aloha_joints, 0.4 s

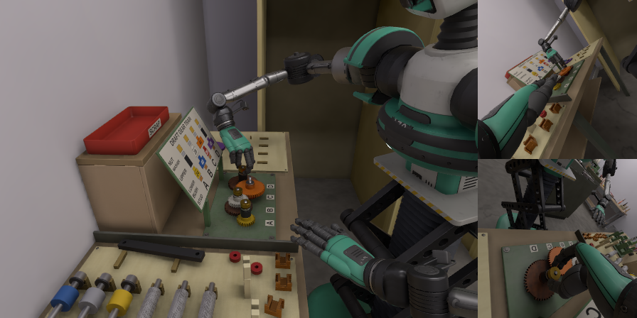R joints 73 70 -78 92 118 -84 -100, 414 -307 75, 0 0 -100, -45 89 0, 26, tips 16 26 124, 24 65 125, 7 69 125, -10 43 56, -22 42 51. L joints -1 78 -32 131 125 -18 -79, 320 109 52, 16 -44 -88, -31 83 -47, 29, tips 55 -104 74, 26 -141 100, 5 -153 102, -18 -145 97, -40 -122 85. Torso joints 236. Base. Camera 575 506 547, -16 -87 -47, -98 20 -3
[-0.024, 1.370, -0.553, 2.289, 2.179, -0.312, -1.387, 0.30, 0.055, -0.104, 0.074, 0.026, -0.141, 0.100, 0.005, -0.153, 0.102, -0.018, -0.145, 0.097, -0.040, -0.122, 0.085, 1.274, 1.224, -1.364, 1.610, 2.062, -1.464, -1.751, 0.27, 0.016, 0.026, 0.124, 0.024, 0.065, 0.125, 0.007, 0.069, 0.125, -0.010, 0.043, 0.056, -0.022, 0.042, 0.051, 0.236, 0.000, 0.000, 0.000]

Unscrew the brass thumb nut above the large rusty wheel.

[-0.023, 1.369, -0.554, 2.288, 2.178, -0.313, -1.386, 0.30, 0.056, -0.104, 0.074, 0.027, -0.143, 0.097, 0.005, -0.153, 0.102, -0.018, -0.145, 0.097, -0.040, -0.122, 0.085, 1.148, 1.534, -1.346, 1.955, 1.958, -0.813, -0.950, 0.31, 0.016, 0.024, 0.124, 0.024, 0.068, 0.126, 0.007, 0.069, 0.125, -0.011, 0.043, 0.056, -0.021, 0.041, 0.052, 0.236, 0.000, 0.000, 0.000]
